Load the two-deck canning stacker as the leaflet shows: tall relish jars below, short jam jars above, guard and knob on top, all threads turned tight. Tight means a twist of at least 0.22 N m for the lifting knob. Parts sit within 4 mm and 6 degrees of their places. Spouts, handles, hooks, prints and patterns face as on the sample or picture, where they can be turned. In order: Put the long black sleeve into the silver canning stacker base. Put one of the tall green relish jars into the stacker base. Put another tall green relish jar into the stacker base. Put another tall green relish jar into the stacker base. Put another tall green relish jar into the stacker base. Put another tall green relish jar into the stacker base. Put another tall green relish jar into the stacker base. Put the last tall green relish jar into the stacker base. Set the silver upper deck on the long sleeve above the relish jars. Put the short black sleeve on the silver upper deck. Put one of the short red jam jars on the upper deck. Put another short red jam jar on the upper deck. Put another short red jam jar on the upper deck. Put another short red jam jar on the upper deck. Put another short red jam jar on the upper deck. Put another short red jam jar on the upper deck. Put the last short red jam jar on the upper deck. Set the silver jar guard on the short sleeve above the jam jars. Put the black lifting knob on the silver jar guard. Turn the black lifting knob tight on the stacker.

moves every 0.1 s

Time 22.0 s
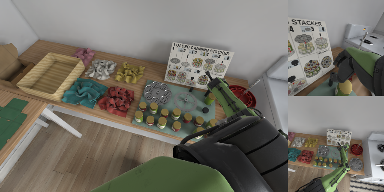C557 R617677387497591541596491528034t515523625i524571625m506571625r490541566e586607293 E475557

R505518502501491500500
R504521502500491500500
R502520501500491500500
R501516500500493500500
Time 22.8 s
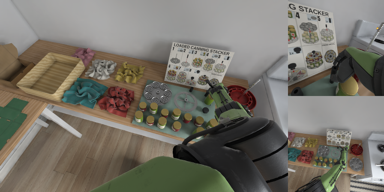C557 R618690388490591541589491544034t515523625i524571625m506571625r490541566e578609300 E475557

hold
Rt500506500i500496500m500496500
Rt500507500i500495500m500495500
Ri500495500m500495500
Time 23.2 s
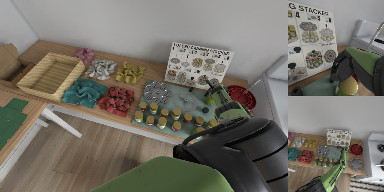C557 R618690388489591541589491544026t515527625i524568625m506568625r490541566e578609300 E475557

Rt500506500i500495500m500495500
Rt500505500i500495500m500495500
Rt500505500i500495500m500495500
Rt500500499i500499500m500495500
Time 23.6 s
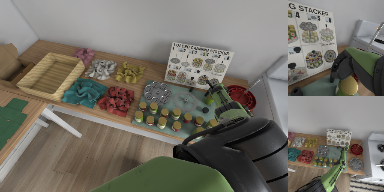C557 R618690388489591541589491544017t515531625i524564626m506562625r490541566e578609300 E475557

Rm500495500
Rt501509498i499495499m500498499
Rt502519495i499491497m500496497r500500497
Rt502522493i499489496m500495496
